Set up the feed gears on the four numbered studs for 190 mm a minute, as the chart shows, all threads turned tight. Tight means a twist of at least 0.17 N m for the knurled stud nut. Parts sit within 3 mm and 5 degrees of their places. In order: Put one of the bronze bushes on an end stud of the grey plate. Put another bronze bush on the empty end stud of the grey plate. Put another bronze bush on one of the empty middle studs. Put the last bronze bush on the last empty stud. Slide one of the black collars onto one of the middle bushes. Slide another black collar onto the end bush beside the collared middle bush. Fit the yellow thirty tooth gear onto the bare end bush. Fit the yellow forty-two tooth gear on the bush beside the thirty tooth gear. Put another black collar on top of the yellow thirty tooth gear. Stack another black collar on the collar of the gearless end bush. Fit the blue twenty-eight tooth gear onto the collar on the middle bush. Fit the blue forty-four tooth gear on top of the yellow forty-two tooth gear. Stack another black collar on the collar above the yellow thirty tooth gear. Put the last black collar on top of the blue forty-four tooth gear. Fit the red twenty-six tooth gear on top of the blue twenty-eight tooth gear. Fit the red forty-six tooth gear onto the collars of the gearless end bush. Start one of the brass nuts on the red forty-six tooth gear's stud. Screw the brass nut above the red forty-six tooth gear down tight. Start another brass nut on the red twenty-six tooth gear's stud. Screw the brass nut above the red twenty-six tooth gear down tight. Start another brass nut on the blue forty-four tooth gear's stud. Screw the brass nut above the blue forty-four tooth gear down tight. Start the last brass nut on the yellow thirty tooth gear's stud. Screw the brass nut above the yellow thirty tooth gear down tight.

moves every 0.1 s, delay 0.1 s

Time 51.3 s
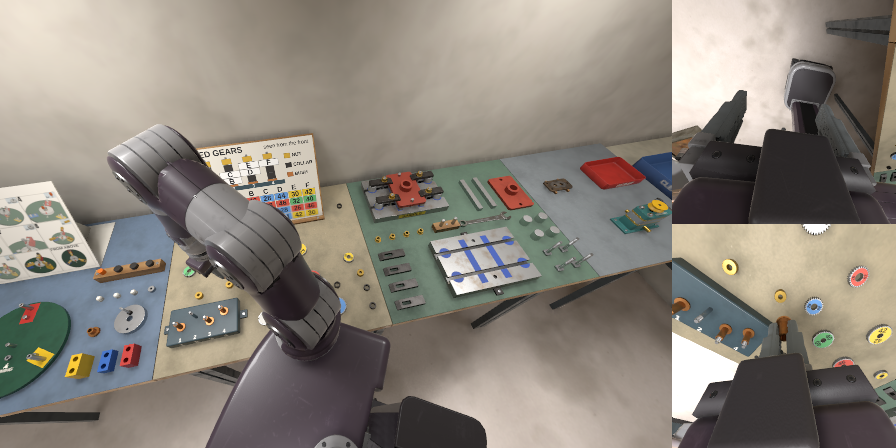C554 R417678331501600501545499589012e444559315 L380649196501600500531500595094e423537195 E428554

R465498452
R467500453
R475505461
R482508471
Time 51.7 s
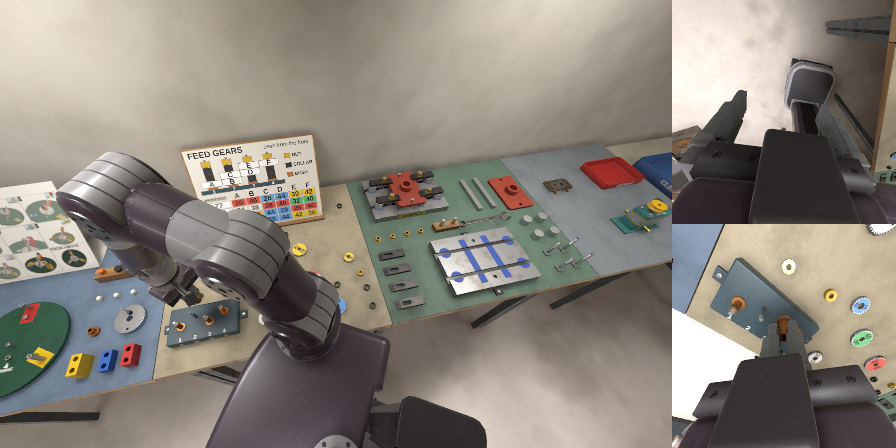C554 R402677313501600501545499589012e436560302 L380649196501600500531500595094e423537195 E428554

R491506485
R497502495
hold
hold
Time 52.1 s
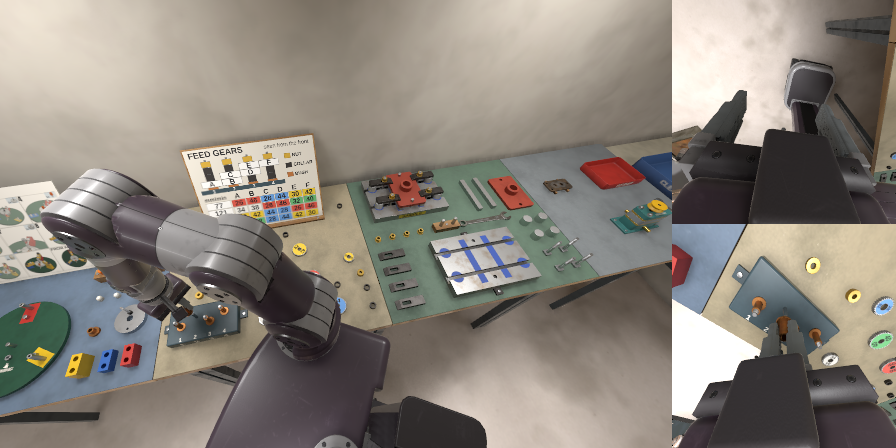C554 R399680307500600500545500589012e432562298 L380649196501600500531500595094e424537195 E428554

hold
R501499500500501500500
hold
R501501501
R501503501
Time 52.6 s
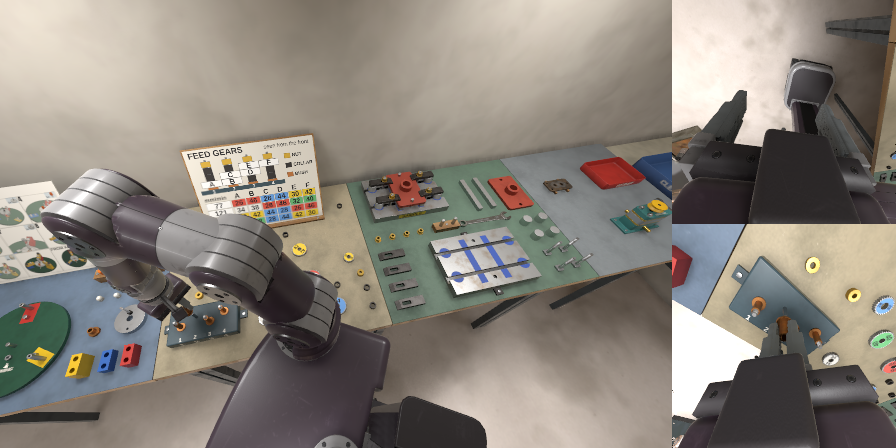C554 R399680307500600500545500589012e432562298 L380649196501600500531500595094e424537195 E428554

R501505501
R501504500
R501502500
hold
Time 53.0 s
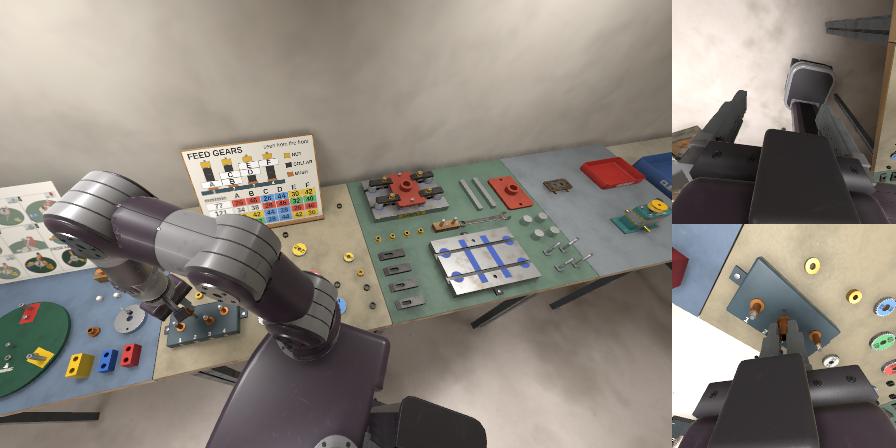C554 R399682308500600500545500589012e431564298 L380649196501600500531500595094e423537195 E428554

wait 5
R501499501
hold
hold
hold
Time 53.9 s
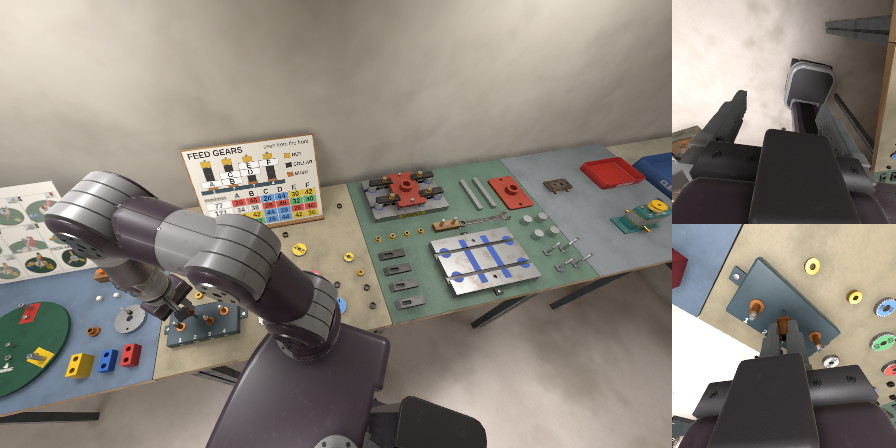C554 R399682308500600500545500589012e431564299 L380649196501600500531500595094e423537195 E428554

R501517500
R501533500
R501529500
R500514500
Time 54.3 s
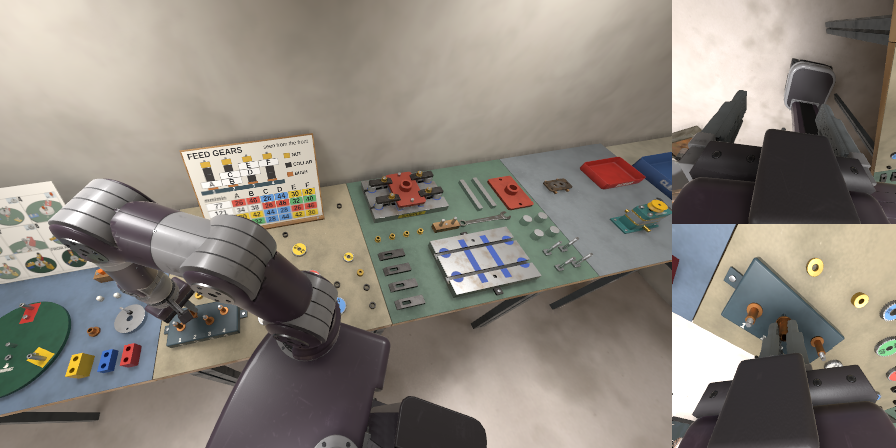C554 R399689308500600500545500589012e427569300 L380649196501600500531500595094e423537195 E428554

hold
R501500500
hold
hold
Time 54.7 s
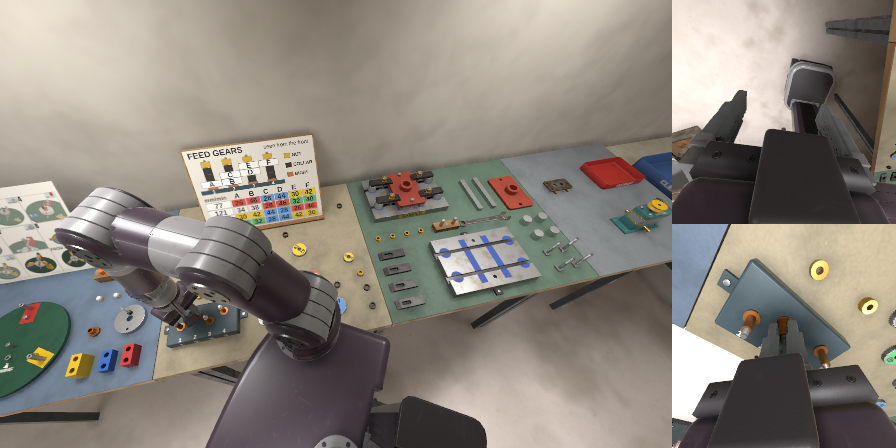C554 R399692308500600500545500589012e426572300 L380649196501600500531500595094e423537195 E428554

R501500500500500500512
hold
hold
hold
R501495500
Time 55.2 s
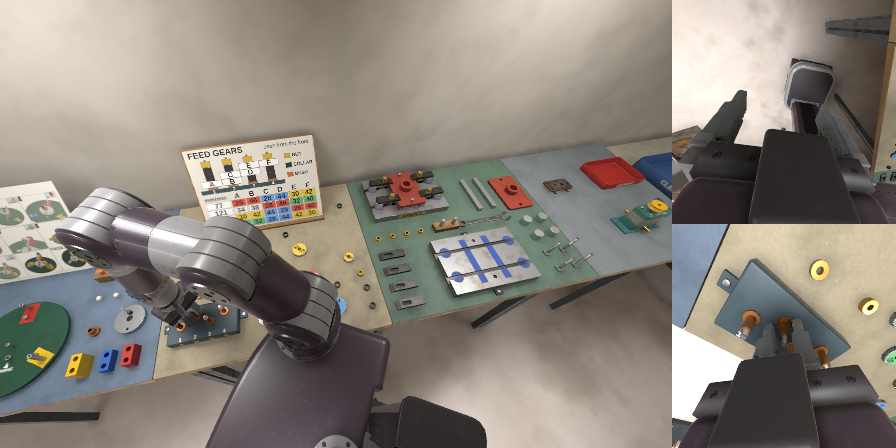C554 R399693308500600500545500589024e426572300 L380649196501600500531500595094e424537195 E428554

R501476500
R503458503
R514465517500502500500
R526485533500503500500
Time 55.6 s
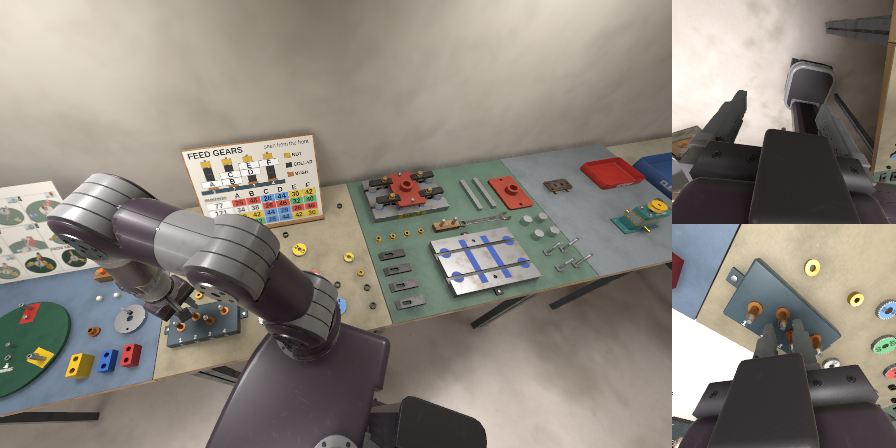C554 R400682309499600500546500589024e431565299 L380649196501600500531499595094e424537195 E428554

R532499543499504499500
R532503545500504499504
R533505544500504499500
R534506543501504500500
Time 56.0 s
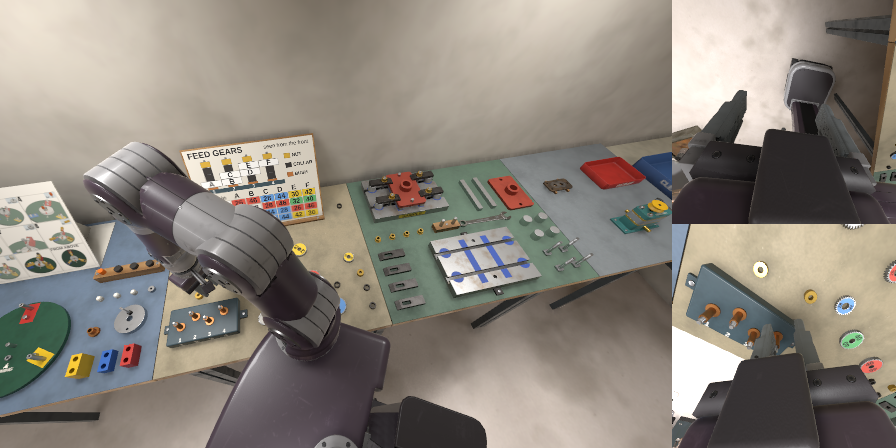C554 R410681323500600499550501587028e438561309 L380649196501600500531499595094e423537195 E428554

R534506543501504500500
R534506543501504499504
R533506544501504499500
R533507544501504499500
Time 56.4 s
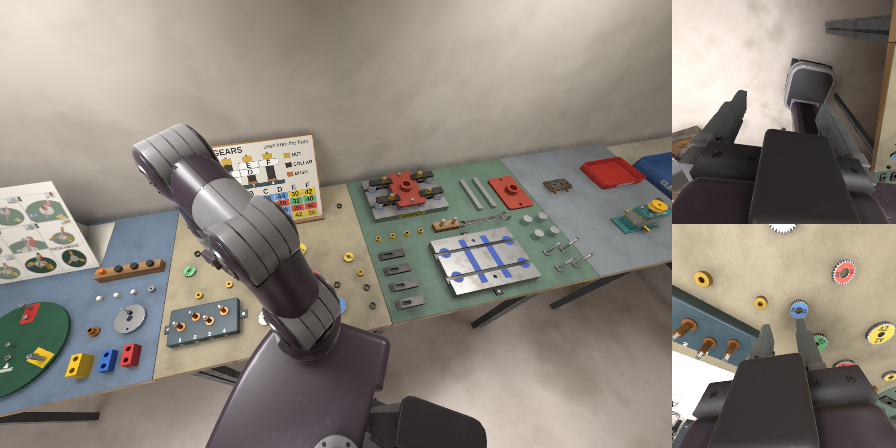C554 R425684343500600499555501583032e445563322 L380649196501600500531499595094e423537195 E428554

R533507544501504500500
R534508543501504500504
R534508543501504499500
R533508543501504499500
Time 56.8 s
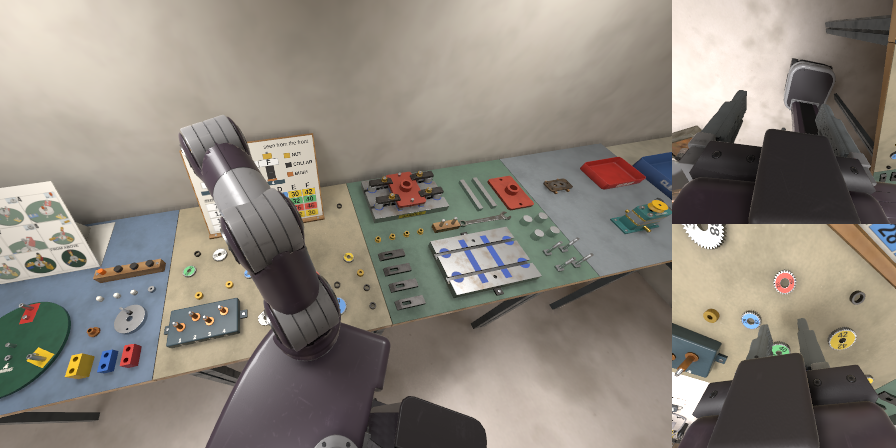C554 R437687359499600499559501581036e454567334 L380649196501600500531499595094e423537194 E428554

R533509543501505500500
R532510541501505500500
R527510534501504499500
R520509525501503499500
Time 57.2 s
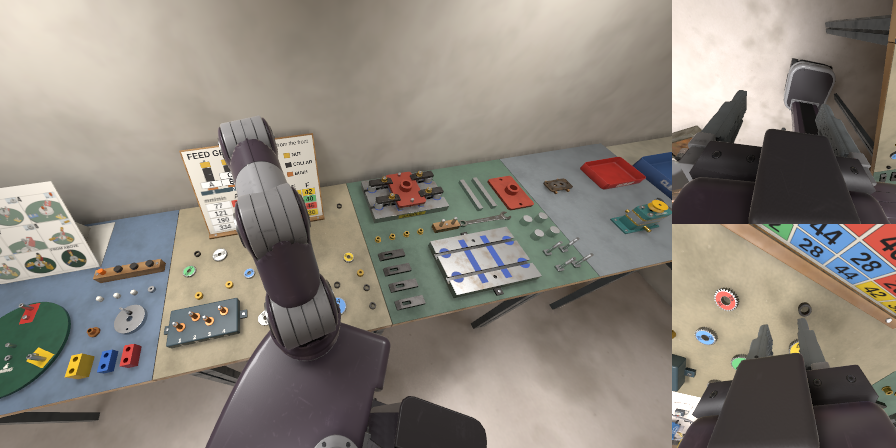C554 R452691378499600499565501576036e463573344 L379649196501600500531500595094e423537194 E428554

R511506513501502500500
R505502504
hold
hold
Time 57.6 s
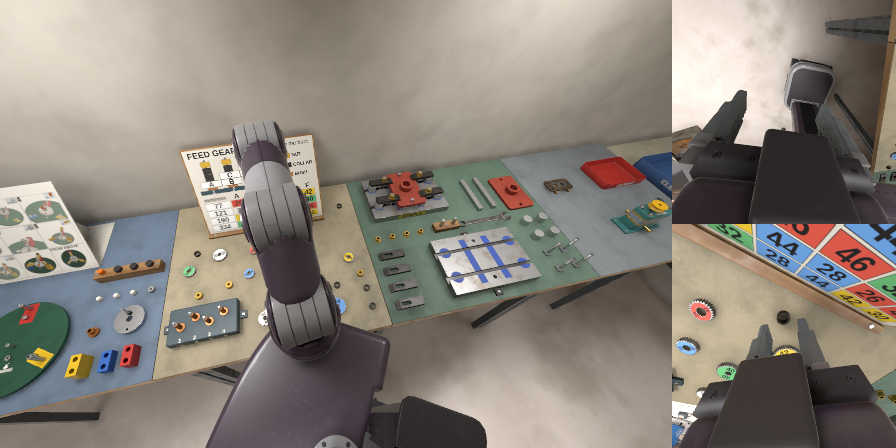C554 R456694383499600500566501575036e466577348 L379649196501600500531500595094e423537194 E428554

hold
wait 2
R500498498
hold
hold
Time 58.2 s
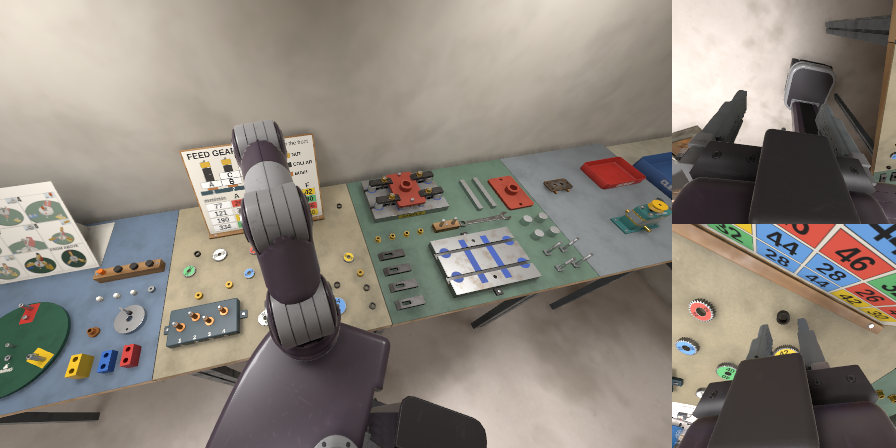C554 R456694383500600500566500575036e466577348 L379649196501600500531500595094e423537194 E428554

R501499499
hold
R501507499
R501522499
R500527498
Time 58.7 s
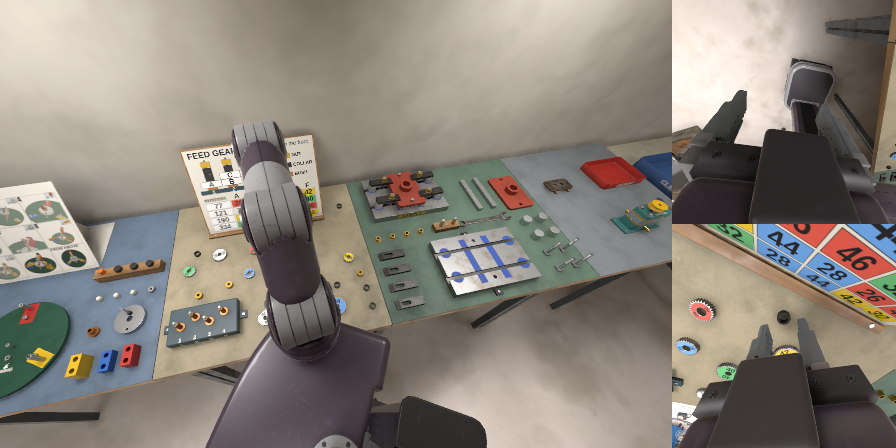C554 R456694383500600500566500575036e466578348 L379649196501600500531500595094e423537194 E428554

R500520499
R501509499
R501502499
hold
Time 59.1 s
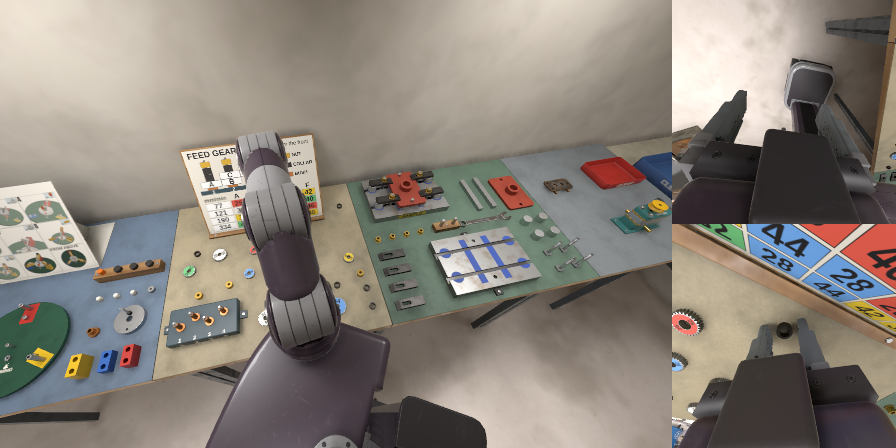C554 R456703383500600500566500575036e465585350 L379649196501600500531500595094e423537194 E428554

hold
R501499499500500500464
hold
hold
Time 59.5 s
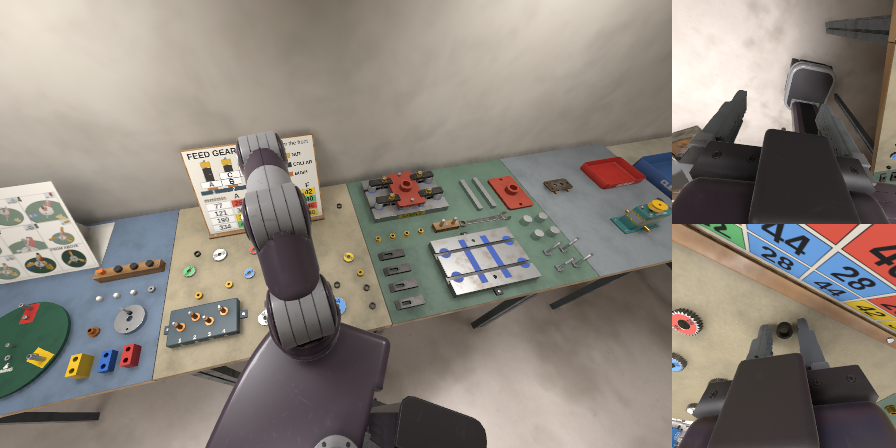C554 R456704383500600500566500575035e465585351 L379649196501600500531500595094e423537194 E428554

R500499499
hold
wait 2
R494493491
R485487481
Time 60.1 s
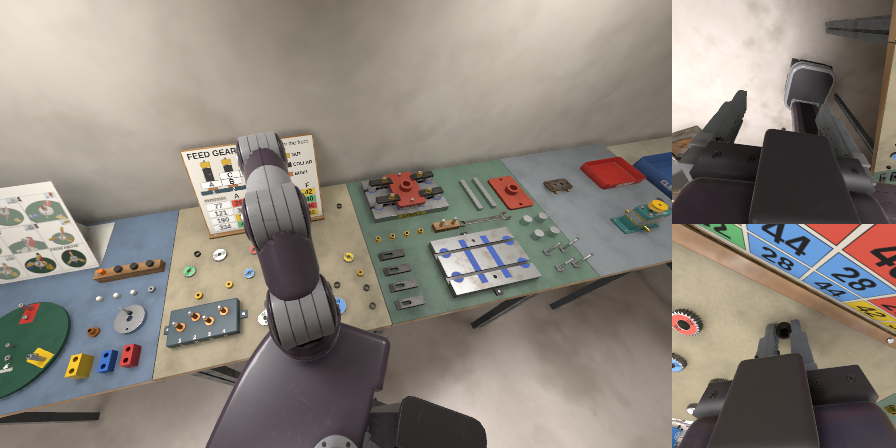C554 R455704383500600500566500575020e465585351 L379649196501600500531500595094e423537194 E428554

R476483470
R470482461
R468482456
R469483455499499500500
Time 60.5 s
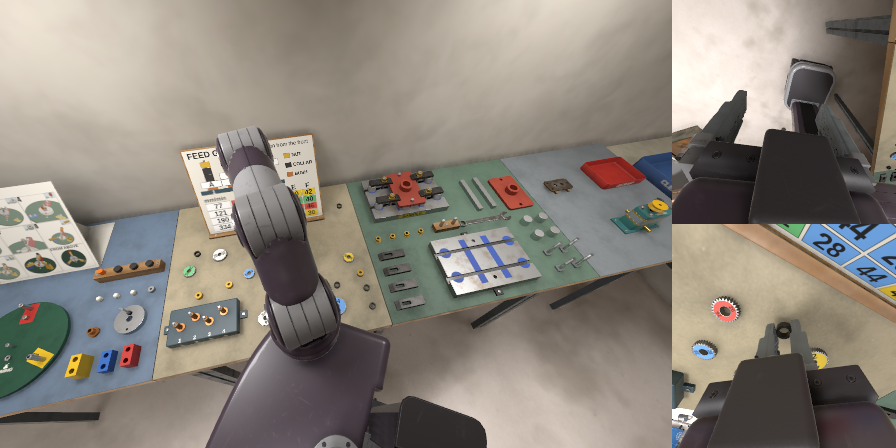C554 R448699374500600501567500575020e458578344 L379649196501600500531500595094e423537194 E428554

R470483454
R471484453
R472485452
R473485452499499500500
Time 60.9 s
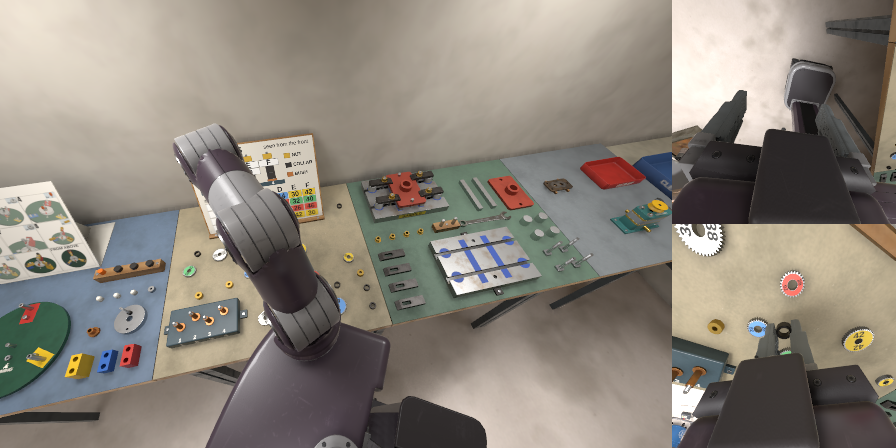C554 R434692356500600501566499575020e449570332 L380649196501600500531500595094e423537195 E428554

R474486451
R475487449
R477488448499499501500
R478489448
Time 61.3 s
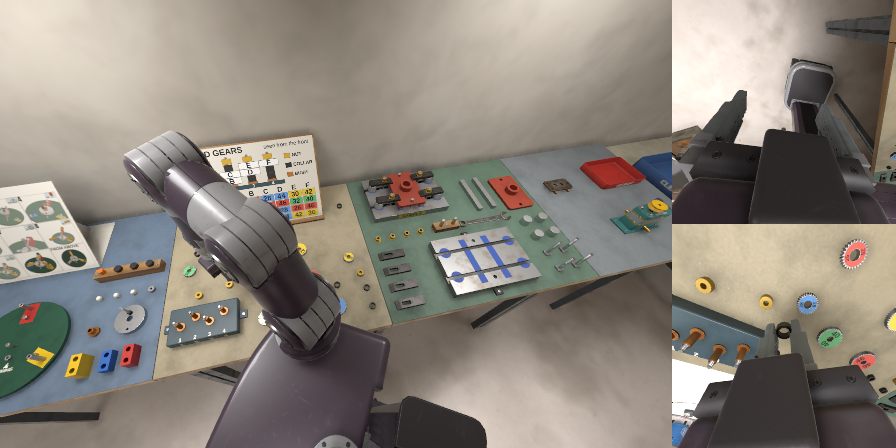C554 R422685334501600501565499576020e442564317 L380649196501600500531500595094e423537195 E428554

R480491448
R481493448
R485499457
R490505469499499500500
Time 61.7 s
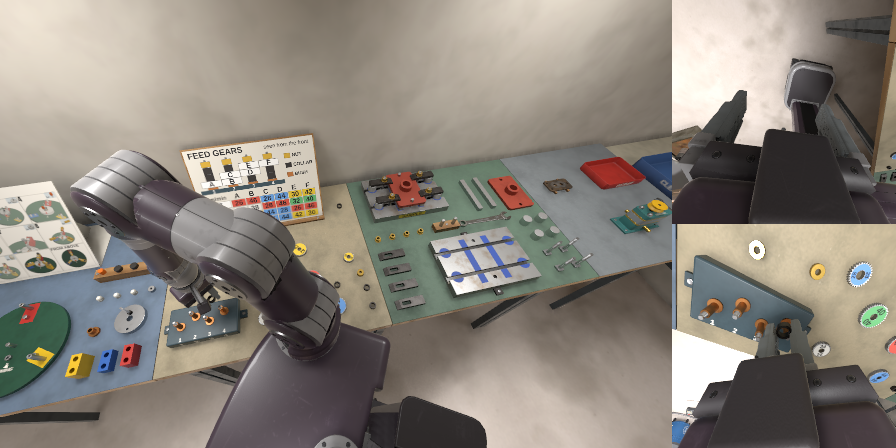C554 R413682315500600501565499576020e437560303 L380649196501600500531500595094e423537195 E428554

R496505483
hold
hold
hold
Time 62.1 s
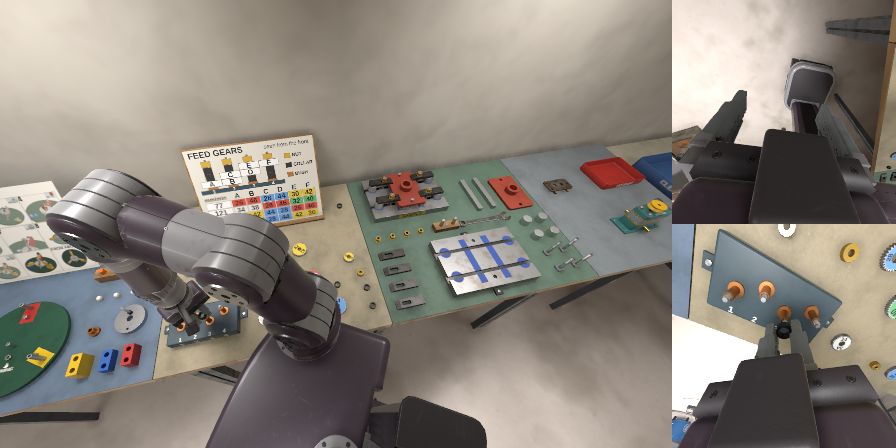C554 R410683304501600500564499577020e434562297 L380649196501600500531500595094e424537195 E428554

hold
hold
R500500501
hold
hold
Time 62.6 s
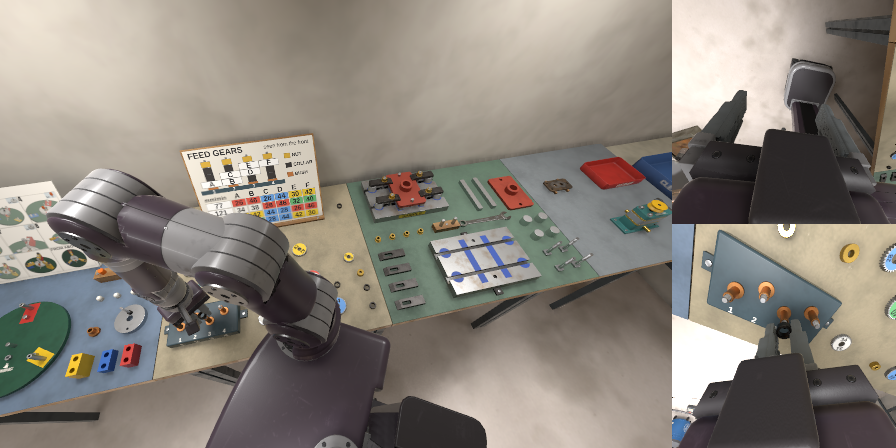C554 R409684305500600500564500577020e434562298 L380649196501600500531500595094e423537195 E428554

hold
R502505500
R502511500
R501512500
